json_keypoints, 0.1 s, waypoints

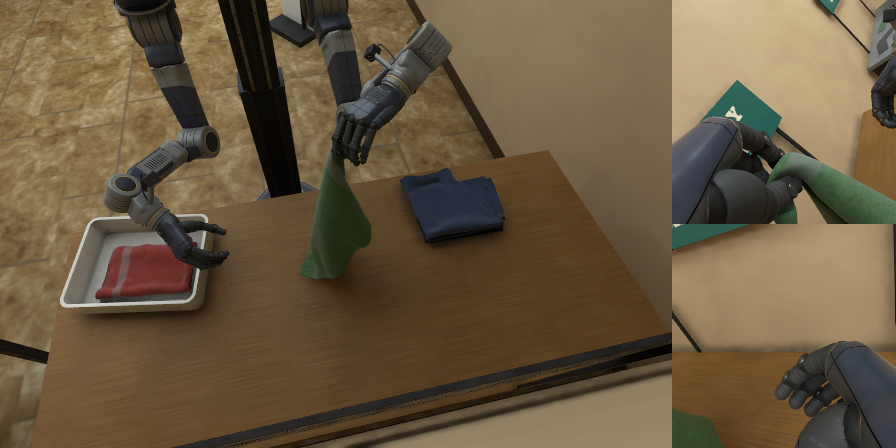R 578 -135 334, -3 82 -58, 100 4 0, 45, tips 15 17 124, 21 77 125, 4 77 125, -12 77 122, -27 80 109. L 553 177 543, 36 -33 -88, -40 79 -46, 0, tips 24 -57 120, 21 -74 125, 5 -46 125, -13 -56 122, -28 -58 109. Base. Camera 1012 64 1079, -50 9 -86, 20 98 -1
{"right": {"points": [581.9, -233.1, 403.0, 545.6, -136.3, 333.9, 610.9, -133.9, 333.8], "thumb": [14.9, 16.7, 124.4], "index": [21.1, 76.8, 125.0], "middle": [3.9, 77.4, 124.9], "ring": [-12.4, 77.4, 121.5], "little": [-27.2, 79.6, 109.0]}, "left": {"points": [510.4, 216.3, 648.1, 549.1, 185.1, 538.4, 557.1, 169.2, 547.6], "thumb": [24.4, -57.2, 120.3], "index": [20.7, -74.1, 125.3], "middle": [5.0, -45.8, 125.0], "ring": [-12.6, -56.2, 121.8], "little": [-28.0, -58.4, 109.2]}, "base": [0.0, 0.0, 0.000]}

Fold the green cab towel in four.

{"right": {"points": [581.9, -234.6, 403.3, 545.8, -138.0, 333.6, 611.4, -135.7, 333.7], "thumb": [15.0, 16.5, 124.4], "ring": [-12.4, 77.5, 121.5], "little": [-27.2, 79.7, 109.0]}, "left": {"points": [510.8, 214.0, 648.6, 549.4, 183.0, 538.8, 557.3, 167.1, 547.9], "thumb": [18.2, -67.3, 114.7], "index": [20.8, -66.3, 124.0], "middle": [4.9, -41.3, 122.5], "ring": [-12.6, -57.0, 121.8], "little": [-27.9, -58.4, 109.2]}, "base": [-24.6, 37.6, 0.003]}
